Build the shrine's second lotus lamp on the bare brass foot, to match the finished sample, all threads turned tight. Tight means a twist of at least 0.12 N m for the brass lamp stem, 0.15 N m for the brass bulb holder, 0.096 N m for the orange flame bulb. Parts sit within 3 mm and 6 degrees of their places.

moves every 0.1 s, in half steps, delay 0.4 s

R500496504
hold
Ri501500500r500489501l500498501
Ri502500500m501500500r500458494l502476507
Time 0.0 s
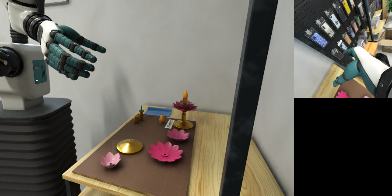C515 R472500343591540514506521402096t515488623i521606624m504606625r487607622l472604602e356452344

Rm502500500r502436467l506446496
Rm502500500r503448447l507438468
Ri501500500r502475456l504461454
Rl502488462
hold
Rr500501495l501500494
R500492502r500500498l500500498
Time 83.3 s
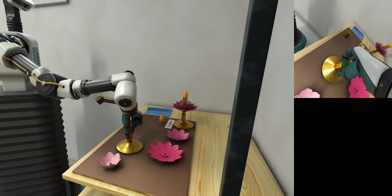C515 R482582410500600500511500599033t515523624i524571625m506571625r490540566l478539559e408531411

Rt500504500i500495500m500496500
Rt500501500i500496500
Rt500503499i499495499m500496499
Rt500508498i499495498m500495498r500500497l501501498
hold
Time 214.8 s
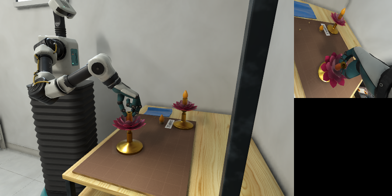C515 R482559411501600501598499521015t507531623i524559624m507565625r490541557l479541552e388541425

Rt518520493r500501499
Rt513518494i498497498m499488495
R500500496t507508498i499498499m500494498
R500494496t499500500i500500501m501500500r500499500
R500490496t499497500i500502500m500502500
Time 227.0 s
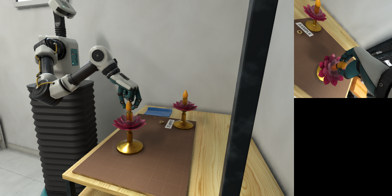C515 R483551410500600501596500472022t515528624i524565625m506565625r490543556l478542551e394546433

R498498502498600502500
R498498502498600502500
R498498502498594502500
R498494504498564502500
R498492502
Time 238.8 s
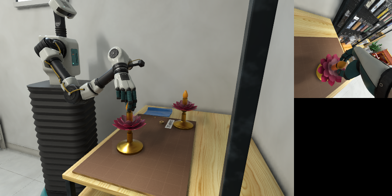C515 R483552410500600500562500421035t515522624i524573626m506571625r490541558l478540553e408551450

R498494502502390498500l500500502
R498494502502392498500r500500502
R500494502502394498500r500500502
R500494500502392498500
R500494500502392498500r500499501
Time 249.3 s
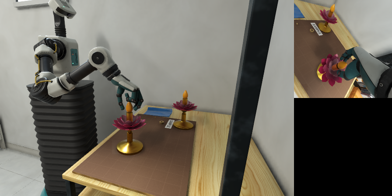C515 R483552410499600499593501537036t515521624i524572626m507573625r490540566l479539559e393538425

R498494506500466500500
hold
hold
hold
hold
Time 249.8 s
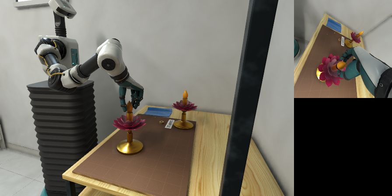C515 R483552410500600500558500582036t515521624i524572626m507573625r490540566l478539559e409528430

Rt500505500i500494500m500495500
Ri500495500
Rt500506499i499496499m500497499r500500499l501500499
Rt500504500i500494500m500494500r499500500l501500500
Rt500504500
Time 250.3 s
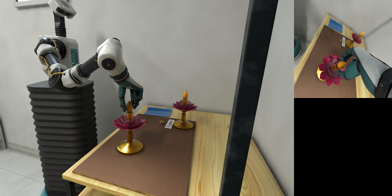C515 R483552410500600500558500581034t515522624i524571626m507572625r490540566l478539559e409528430

Rt500498500i500501500r500500501l500500501
Rt500502499i499498499m500499499
Rt501507498i499496498m500498498r500501499l500500499
R498498502500504500500t501509498i499495499r500500497l501500497
R498496500500536500500
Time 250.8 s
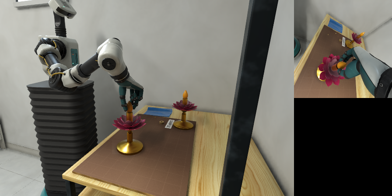C515 R483552410500600500558500581025t515526624i524566626m507565626r490540566l479539559e409528430

R496496502500574500500m499497499r500500497l501500497
R494496502500600498500i499495499r500500497l501500497
R496498504500608498500t501509498i499494498m500496499r500500497
R498498504500610500500t501509498i499493498r500500497l500500498
R498498504500610500500t501509498m500495498r500500497l500500498
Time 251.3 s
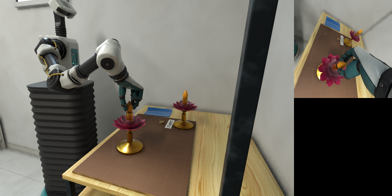C515 R483552410499600500575501567023t515528624i524565626m507566625r490540563l479539557e403532427

R498498504498610500500
R498498504498612500500r500501498l500501498
R500498504498612500500r500501498
R498498502500612500500
R498498502500612502500
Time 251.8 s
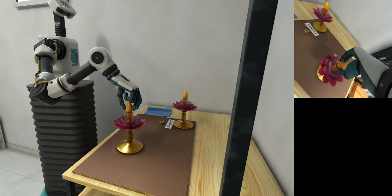C515 R483552410500600500598500482022t514528624i524565625m506566625r490540559l479539553e391544429

R498498502498610502500t502510498m500496499r499501499l500501499
R498498504498610502500
R498498504498608502500
R498496504498578502500r500502499l500501500
hold
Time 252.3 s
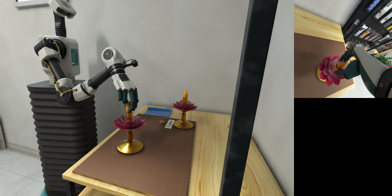C515 R483552410501600501544500410022t515528624i524565625m506565624r490541557l479540552e410551452

R496496504500510502500
hold
hold
R498496504500494500500t501506499i499496499m500498499
R498498504500482500500t500501500i500499500m500499500
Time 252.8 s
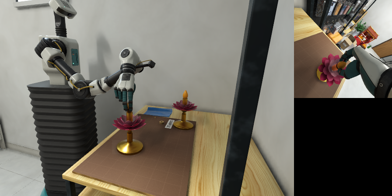C515 R483552410500600500492500400022t515528624i524565625m506565625r490543556l478542551e420545461

R498498502500450500500t500498500i500501500m500502500
R498498502500418500500t499496500i500503500m500504500
R498498500500396500500t500494500i500506500m500506500r500499501l500499501
R498496500500392498500t500495500i500506500m500505500r500499502l500500503
R498494500500390498500i500504500r500498506l500499504
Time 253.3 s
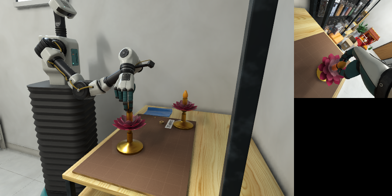C515 R483552410500600500506500400024t515527624i524566626m506566625r490543556l478542551e418547459

R498494502500392498500r500499504l501497504
R498494504500390500500r500498504l501498505
R498494504502392500500r500498503l500500503
R498494502502394500500r500499503l500501503
R498494500502392498500l500500502
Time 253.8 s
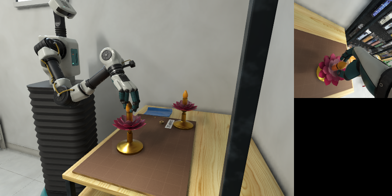C515 R483553410499600499586500449036t515521624i524573626m506572625r490541561l478539555e399550440

R500494500502392498500r500500502
R500494500502392498500r500500502
R502494500502394498500r500501501l501500500
R500494502502400500500r500501501
R500494504502430500500
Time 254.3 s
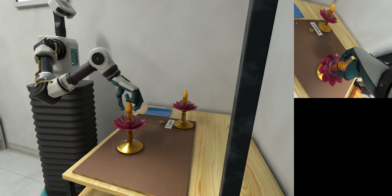C515 R482553410499600499596501528036t515521624i524573626m506572625r490539564l478539559e393538425

hold
hold
hold
hold
hold
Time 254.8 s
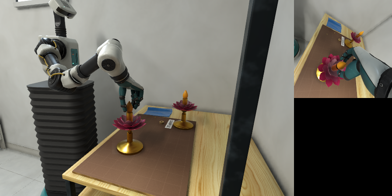C515 R483552410500600501558500581036t515521624i524573626m506572625r490540566l479539559e409528430

Rt500504500i500494500m500496500
R498496504t500512500i500488500m500489500
Rm500489500
Rt500504499i499498499m500499499
Rt501506498i499498498m500500499r500500498l500500498
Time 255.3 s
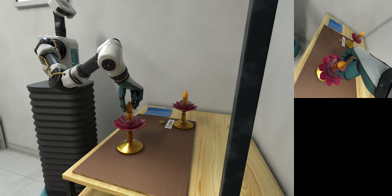C515 R483552410500600500559500581035t515522624i524572626m506572625r490540566l479539559e409528430

Rt501511497i499496498m500498498r500500497
R498496502500504500500t501510498l501500497
R498496502498534500500t501510498i499493499m500495499r500500497
R496496504498572500500r500500497l501500498
R494496504500600498500t501511497i499493498l500500498
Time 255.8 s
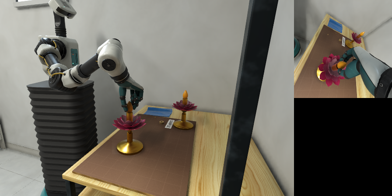C515 R483552410500600500559500581023t515528624i524566625m506566625r490540564l479540558e409528430

R496496504500608498500r500500497l500500498
R498496504500610498500
R498496504500610500500t503510497r500501497l500501498
R498496504500610500500
R500496504500610500500
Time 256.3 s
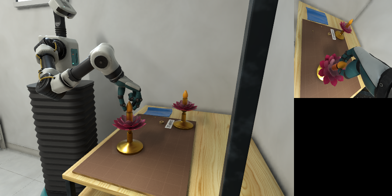C515 R483552410500600500593500536022t514528624i524565625m506566625r490540560l479540555e394536425

R500496504500612500500r499501498l500501498
R498496504498612500500
R498496504498614502500
R498496504500612502500r500502499
R500496504500612502500
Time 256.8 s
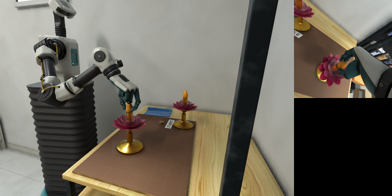C515 R483552410501600501585500448022t515528624i524565625m506565625r490541557l479541552e397549437

R500496504500610504500
R500494506498578504500
R498494506498538502500
R498494504
hold
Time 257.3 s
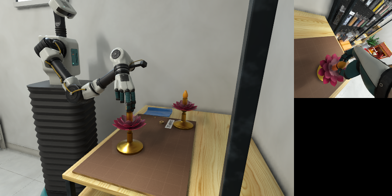C515 R483553410501600501501501400022t515528624i524565625m506565625r490543556l478541551e417548458

hold
hold
hold
hold
hold
R500494504500494500500t502507499i499496499m500497499
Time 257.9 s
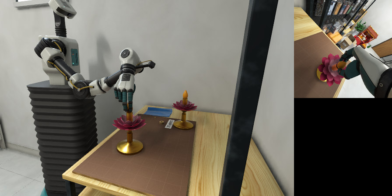C515 R483553410500600500492500400022t514528624i524565625m506565625r490543556l478541551e420545461

R500494504500482500500t500501500i500499500m500499500
R498494504500450500500t500498500i500502500m500502500
R498494502500418500500t500496500i500504500m500504500
R498496502500398500500t500494500i500506500m500506500r500499501l500499501
R498496500500392500500m500506500r500499502l501498503
R496496500500390500500m500503500r500498506l501498505
R496496500500392500500t501499500r500499504l500499503
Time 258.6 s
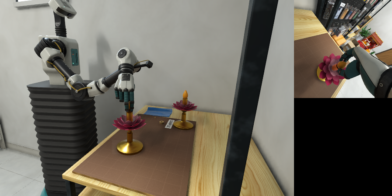C515 R483552410500600500530500405028t514525624i524568625m506568625r490543556l478541551e415549457

R496496502502392500500r500498504l500500502
R498496504502392500500i499500500r500498503l500500502
R498496504502392498500r500499503
R498496502502392498500
R498496500502392500500r500500502l500500502
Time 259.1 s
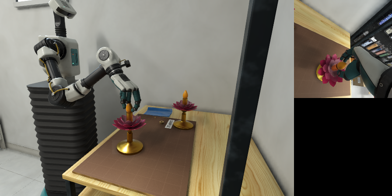C515 R483552410499600499590500457036t515521624i524572626m506572625r490541561l478539555e396548436

R500496498502394500500r500500502
R500496500502394500500
R500496502502400500500r500501501l501500501
R498494504502430498500
hold
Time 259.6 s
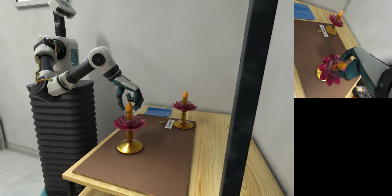C515 R483552410499600499589501545036t515521624i523572626m506572625r490539565l478539558e396536426

hold
R496496502498500500500
hold
hold
Rt500510500i500489500m500489500
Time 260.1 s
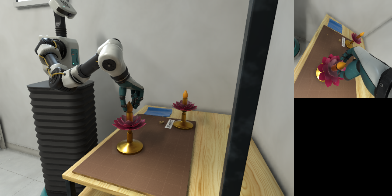C515 R483552410500600501558499581036t515521624i523572626m506572625r490540566l479539559e409528430

Rt500511500i500488500m500488500
Rt500508500i500495500m500492500
Rt500503499i500500499m500502499r500500499
Rt501507497i499498498m500501498r500500497l500500498
Rt501510497i499496498m500498498
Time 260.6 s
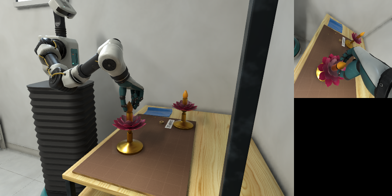C515 R483552410500600500558500581024t515526625i524565626m506565626r490540566l479539559e409528430

R496496502500518500500r500500497l501500497
R496496502500554500500t501510498i500494499m500495499r500500497
R496496504500588500500r500500497l501501498
R496494504500606500500r500500497l500500498
R496496504500608500500t502510498r500500497l500500498
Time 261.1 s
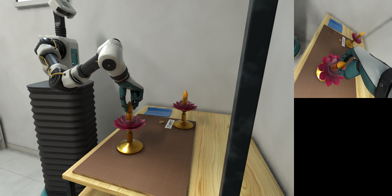C515 R483552410500600500561500580023t515527624i523566625m506565625r490540563l479539557e408529430

R498496506500610498500l500500498
R498496506500612498500i499494498r500501497l500501498
R500496506500610500500
R500496504500610500500
R500496504500610500500t504510498r499501499l500501499
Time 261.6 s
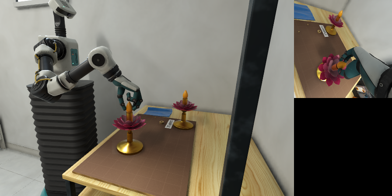C515 R483552410500600500600500500022t514528624i524565625m507565625r491540559l479540553e391540426

R498496504498614502500
R498496506500612502500
R500496506500612502500r500502499l500501499
R500496504500610502500
R500494506498594504500
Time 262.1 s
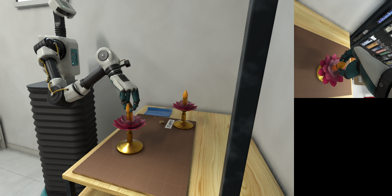C515 R483552410501600501560500420022t514528624i524565625m507565625r490541557l478541552e403551445

R498494506498558504500t507510497m499494497
hold
hold
hold
R498496504500494500500t503508498i498496499m500495498
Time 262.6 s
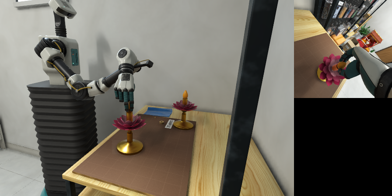C515 R483552410501600500495500400021t514529624i524564625m507567626r490543556l478542551e420545460

R498496504500482500500t501503500i499498500m500498500
R498496502500448500500t499499500i500501500m500501500
R498496502500412500500t499497500i501502500m500503500
R498498502500390500500t498495500i501504500m500505500
R498496502500384500500
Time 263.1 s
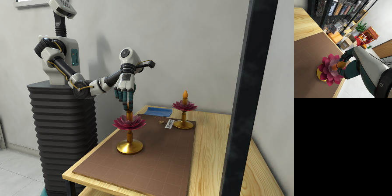C515 R483552410500600500498500400022t516528624i524565625m506565625r490543556l478542551e420546460

R498496500500382500500i500504500m500503500r500499502l500499501
R498494502500382500500t500498500i499503500m500502500r500498504l500498503
R498496502502382500500r500499503l501498506
R498494504502382498500r500499506l500499503
R498494502504386498500t500499500r500499505
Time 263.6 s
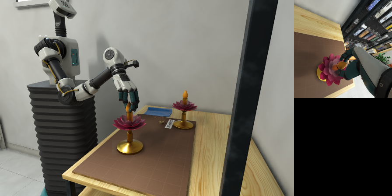C515 R483552410499600499574500432032t515523624i525570625m506570625r490543556l478542551e402551444

R498494502502392498500m501501500r500500504l500500502
R500492502502426498500r500500502
R500494502502466498500r500500502
Rl500500502
hold
